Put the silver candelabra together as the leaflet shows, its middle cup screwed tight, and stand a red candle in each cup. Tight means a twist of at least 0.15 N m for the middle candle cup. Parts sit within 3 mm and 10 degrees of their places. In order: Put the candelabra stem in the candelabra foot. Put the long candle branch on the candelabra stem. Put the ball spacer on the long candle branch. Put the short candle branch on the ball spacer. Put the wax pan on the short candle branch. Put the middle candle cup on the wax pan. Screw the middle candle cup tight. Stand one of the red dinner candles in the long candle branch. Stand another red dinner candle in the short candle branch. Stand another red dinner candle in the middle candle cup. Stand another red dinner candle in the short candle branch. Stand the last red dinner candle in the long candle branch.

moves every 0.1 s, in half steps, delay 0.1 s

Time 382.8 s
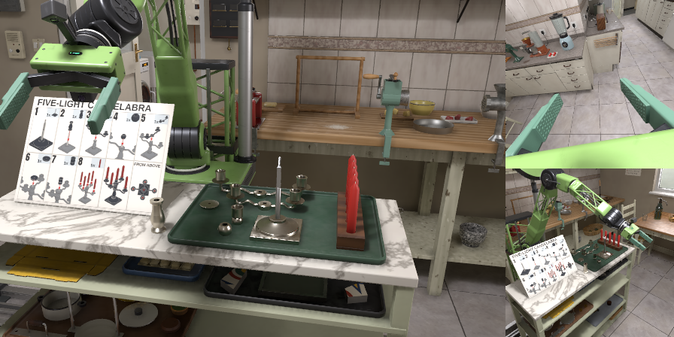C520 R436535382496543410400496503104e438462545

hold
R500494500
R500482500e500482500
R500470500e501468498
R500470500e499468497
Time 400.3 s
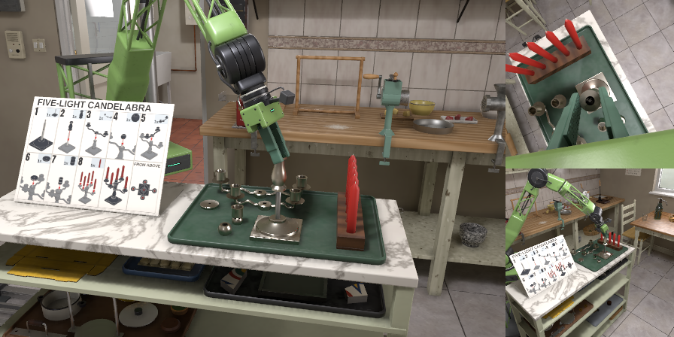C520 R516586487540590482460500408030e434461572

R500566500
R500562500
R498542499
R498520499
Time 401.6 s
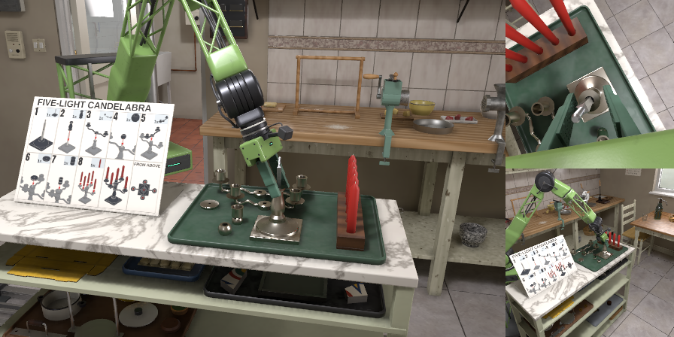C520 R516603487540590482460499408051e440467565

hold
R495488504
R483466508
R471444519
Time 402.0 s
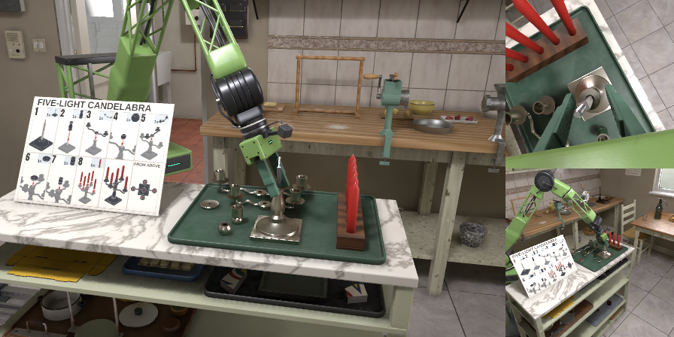C520 R515601487540590482460499408052e439466566

R463434536500496500500
R468454561502490501500
R482494581502488501500
R494526591500488500500
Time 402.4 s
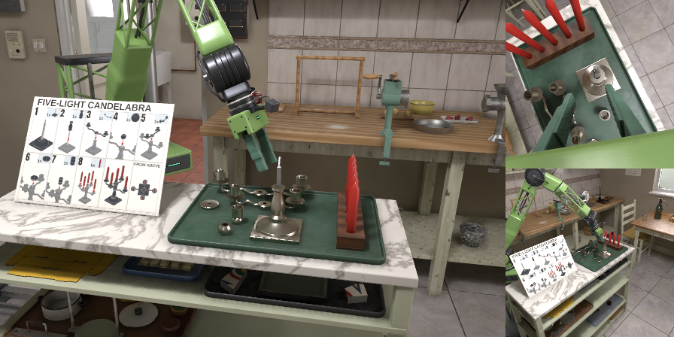C520 R508590498541590484464500407052e431458576

R496536595501488498500
R495538594501486498500
R497540593502486501500
R497538593502488501500
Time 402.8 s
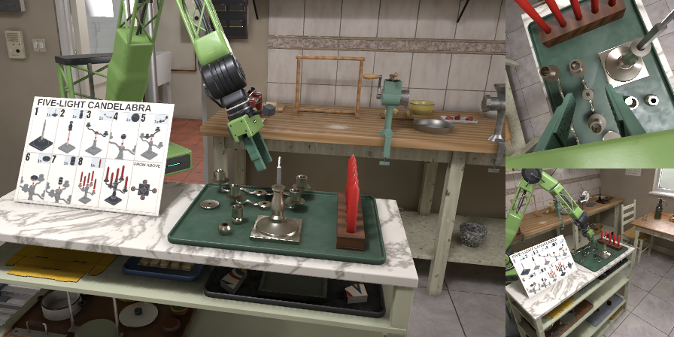C520 R507599519543590488474500404052e431454583

R498538592500488500500
R498540577500490500500
R499540557
R498530532
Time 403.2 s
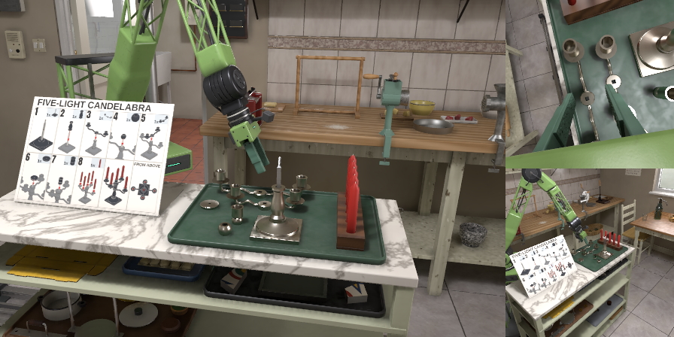C520 R507607537543590491481499402052e434454588

R500516514500498500500
R500506504
hold
hold
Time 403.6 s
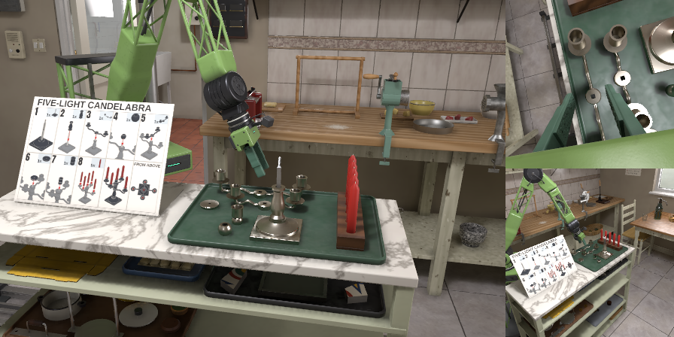C520 R507610540543590491482499402052e437455588

R498522499
R497544501
R500560500
R499562502501498498500
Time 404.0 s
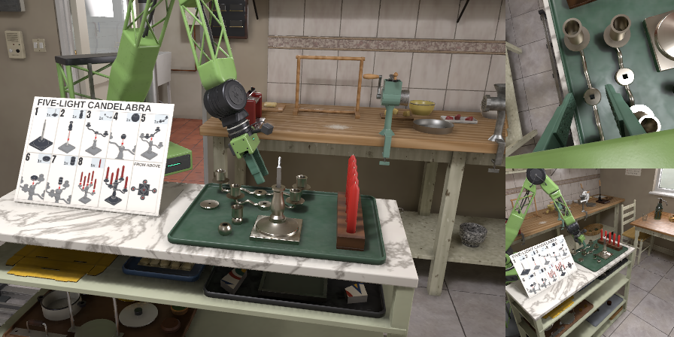C520 R507619540543590492482499402052e442459583

R499554502
R498536499
R500516500
R500506500
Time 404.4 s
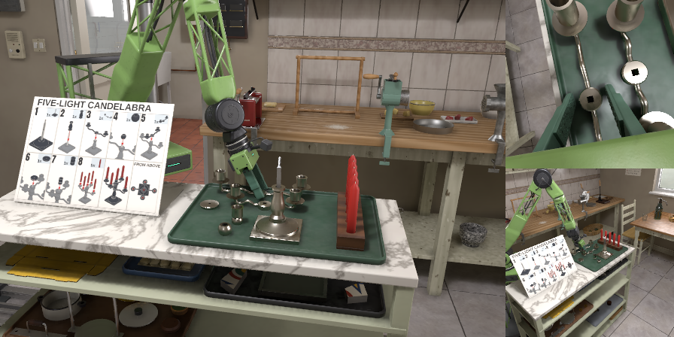C520 R506627540544590492483500402052e446464578

hold
hold
R500500500500500500477
hold
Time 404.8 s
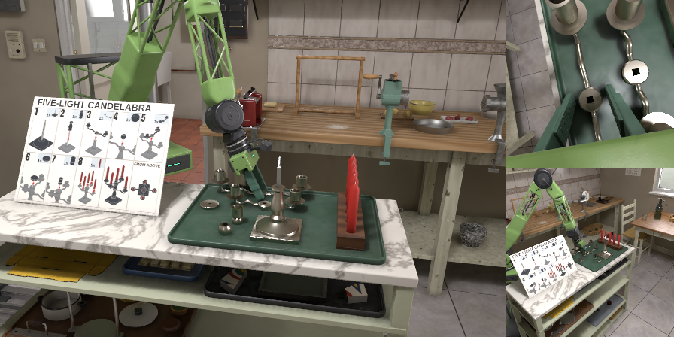C520 R506627540544590492483500401051e447464577

hold
hold
hold
hold
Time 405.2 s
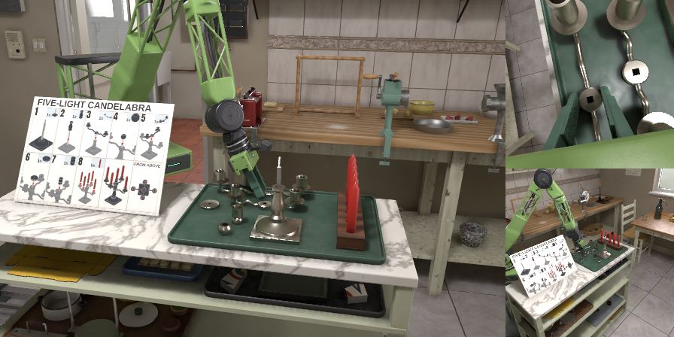C520 R506627540544590492483500401036e447464577

R500496500
R499476497
R500452496
R499440490
R502436482
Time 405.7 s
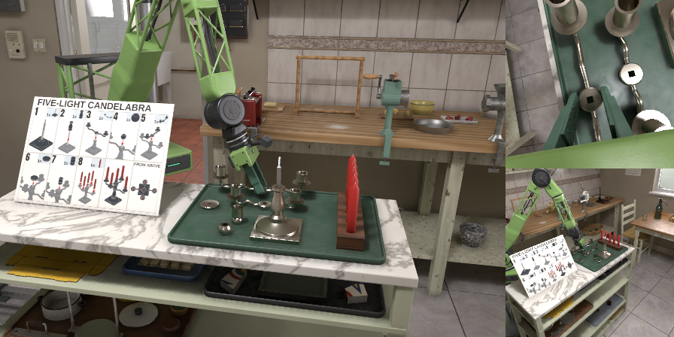C520 R506622540544590492483500401036e444461580

R502436478
R505438470
R507440459
R507440448
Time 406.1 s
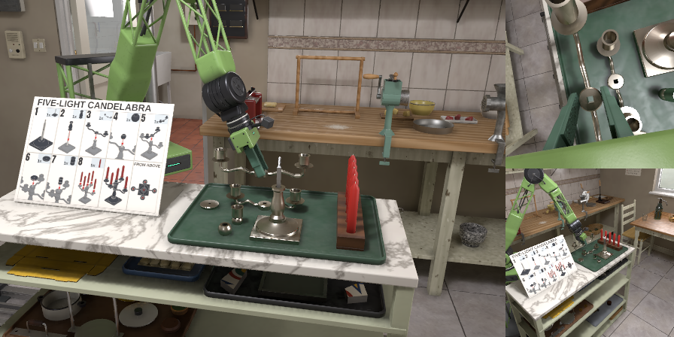C520 R507607534544590493483500401036e434454586

R509440434
R510442425500502500500
R509446423
R511448424
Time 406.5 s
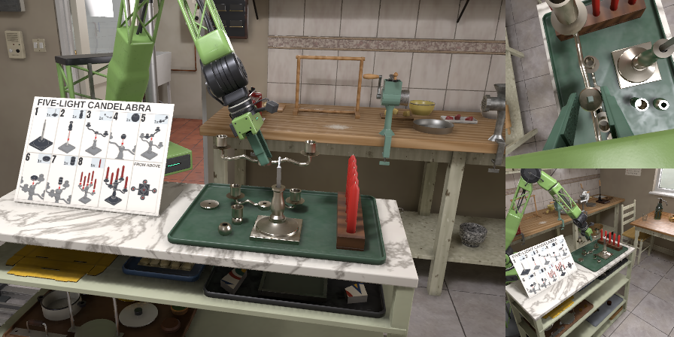C520 R509594519543590493482500402036e430454584

R512448422
R512448422
R511448424
R509456434
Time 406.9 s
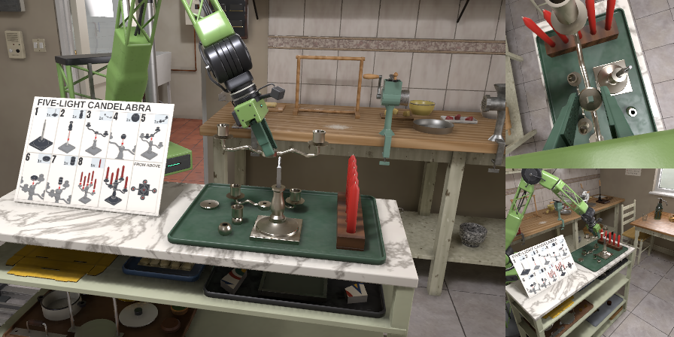C520 R512582501543590493482500402036e429456579

R507468452
R504480472
R500490488
hold
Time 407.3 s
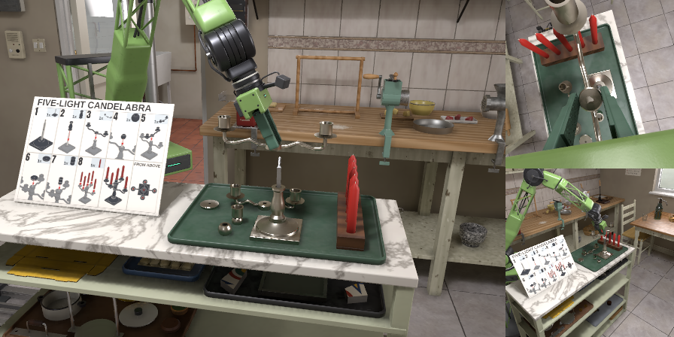C520 R513576492543590492482500402036e428457576

R500498500
hold
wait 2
R511502483
R521508471
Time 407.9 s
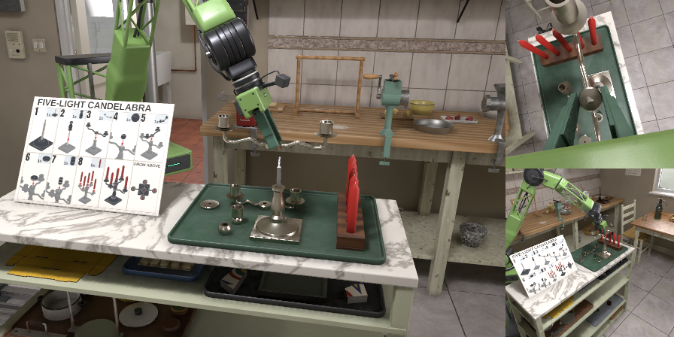C520 R513576492544590492482500402036e428457576

R517514477
R507514493
R501524498
R500540500
